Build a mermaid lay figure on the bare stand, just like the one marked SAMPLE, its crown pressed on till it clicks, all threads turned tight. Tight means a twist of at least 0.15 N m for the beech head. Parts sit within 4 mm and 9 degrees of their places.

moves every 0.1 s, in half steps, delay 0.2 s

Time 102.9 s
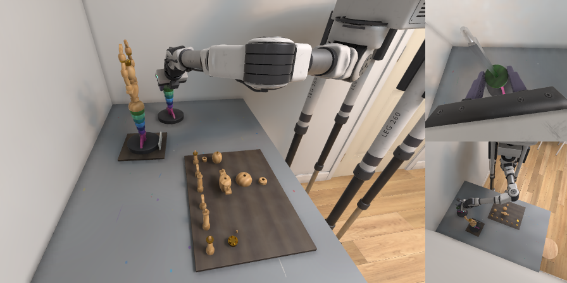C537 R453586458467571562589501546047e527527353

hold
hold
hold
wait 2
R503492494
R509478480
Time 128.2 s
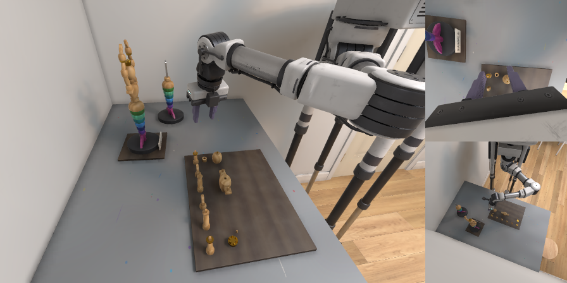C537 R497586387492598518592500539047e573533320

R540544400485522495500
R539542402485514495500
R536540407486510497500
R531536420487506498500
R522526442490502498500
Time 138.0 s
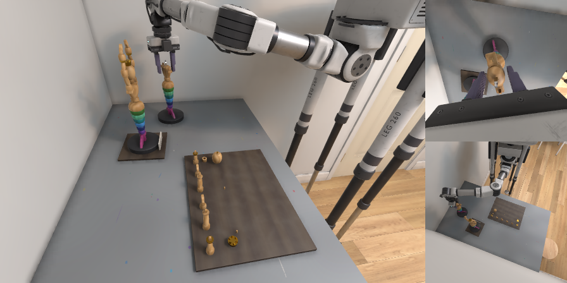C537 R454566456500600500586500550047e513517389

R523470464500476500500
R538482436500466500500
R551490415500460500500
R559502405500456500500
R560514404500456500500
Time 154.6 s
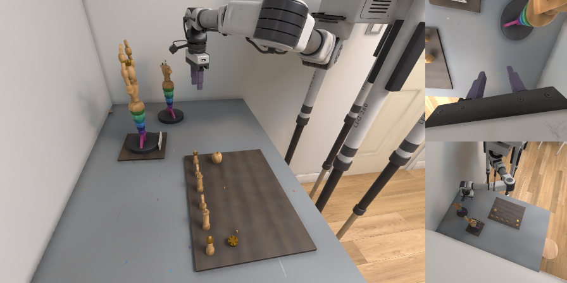C537 R486578445500600500454500589046e534512370

hold
R497498503500500500476
R486482508
R471462519500498500500
R455440532
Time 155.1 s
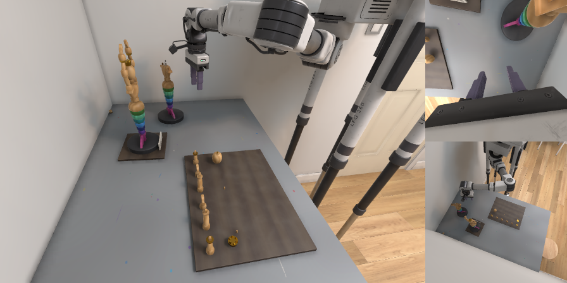C537 R486577445500600500453500588046e533512370

R443426538500496500500
R435420542
R430422540500498500500
R423434530500498500500
R418448515500496500500
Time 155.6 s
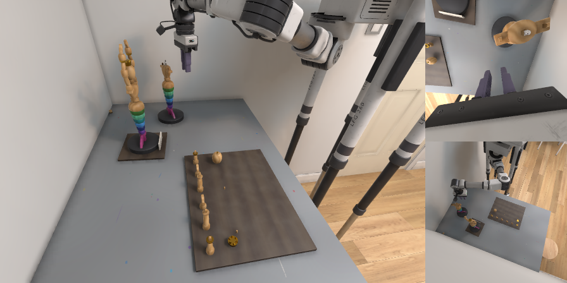C537 R472560454500600500451500587022e524505384

R431468503
R451484495
R475494494499500501500
hold
hold
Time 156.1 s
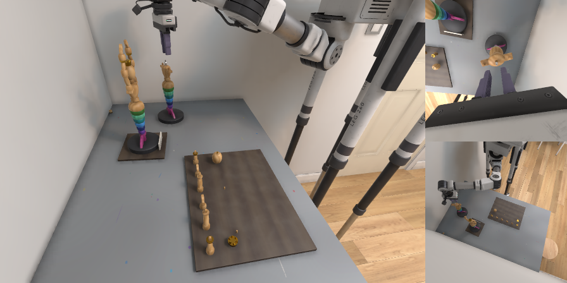C537 R455549456501600500450500586022e518504395

R500502500
hold
hold
hold
R500516500
R501532501
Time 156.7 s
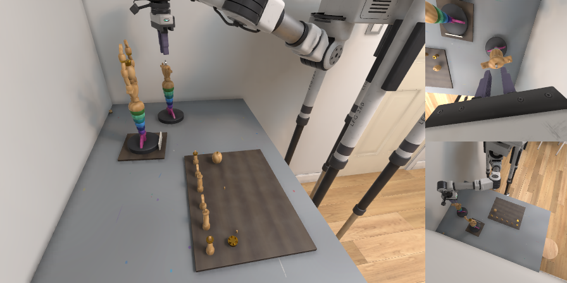C537 R455550456500600500450500586022e518504395

R501542501
R501542501
R500536500
R500526500
R500514500
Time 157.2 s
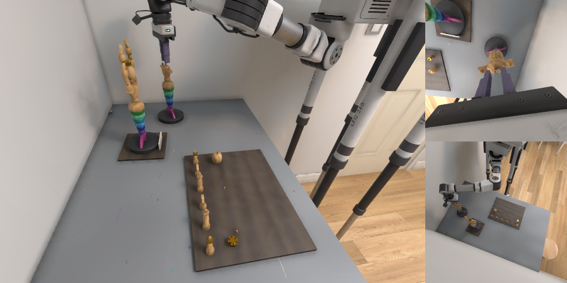C537 R455559457500600500450500586022e517507393

hold
R500500500
hold
R500500500500500500478
hold
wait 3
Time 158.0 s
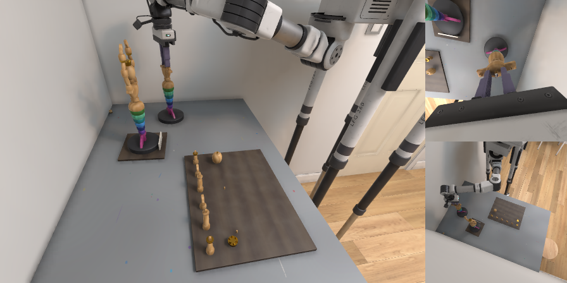C537 R455561456500600500450500586021e517508393

R500500500
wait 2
R500498500
R501488499
R503476500
R515468505
R529464511
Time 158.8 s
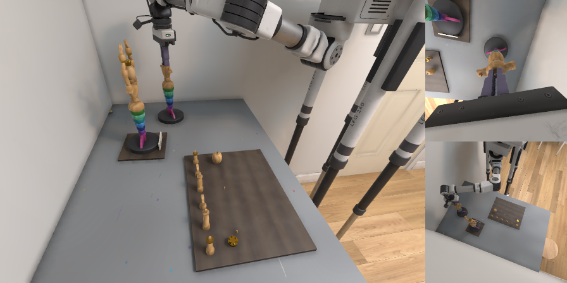C537 R455561457500600500450500586006e517508393

R544470516
R551470518
R553476518
R555482517e510498485
R555488517e505512485
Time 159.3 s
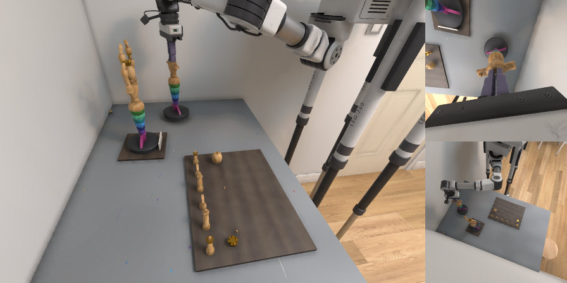C537 R464556460500600500450500586006e521504390

R555488517e500520486
R553486518e503510489
R553486518e507498490
R553486518e509490492
R553488518e509486495
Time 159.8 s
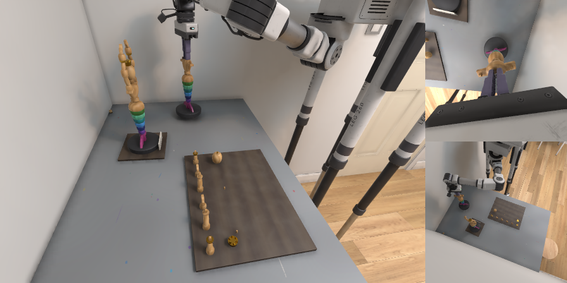C537 R478556465500600500450501586006e521507387

R553488518500500500500e509484497
R552490517e509486497
R548492515e506490497
R539498512e504494499
R524506508e501498499
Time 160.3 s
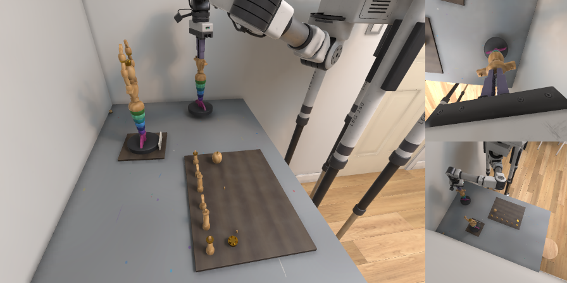C537 R491556469500600500450500586006e523505386

R510512502e499504499
R503510500e499504499
R500508500e499504499
Re499504499
R503496500
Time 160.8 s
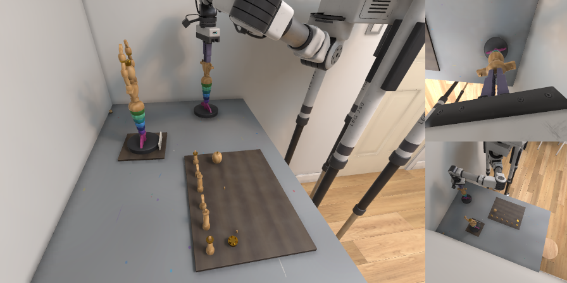C537 R495561471500600500450500586006e523506385

hold
hold
R500488500
hold
hold
hold
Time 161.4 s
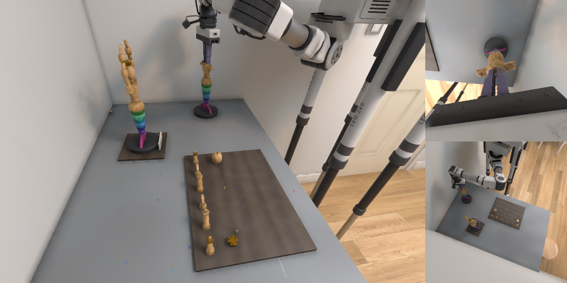C537 R495561471500600500450500586006e522507385

R503500500500500500518
hold
hold
R500500500500500500500
hold
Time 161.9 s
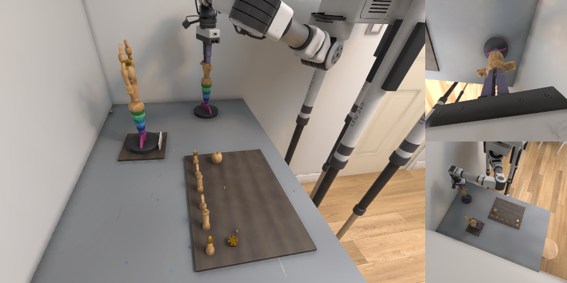C537 R495561471500600500450501586016e522507386

hold
hold
R501500499
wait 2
R500482500500500500512
R497468497
R479470490496504510500
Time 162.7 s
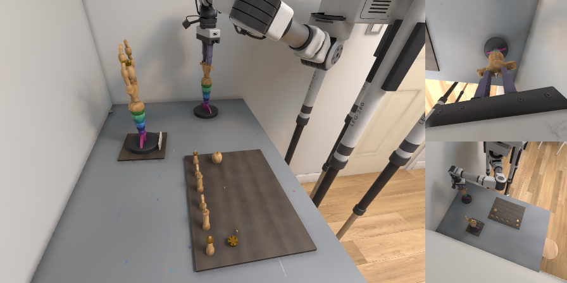C537 R495561471500600500450500586024e523506386

R458484482490508518500
R428502474490512521500
R407516470491512520500
R397526468491512517500
R397532471491512517500
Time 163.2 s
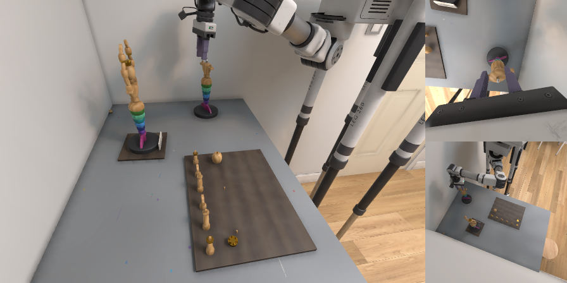C537 R484557466488599494455500589036e523503386

R399538475493512518500
R399542478492510521500
R397544482492510521500
R400548488494512523500e477536514
R401554492494512525500
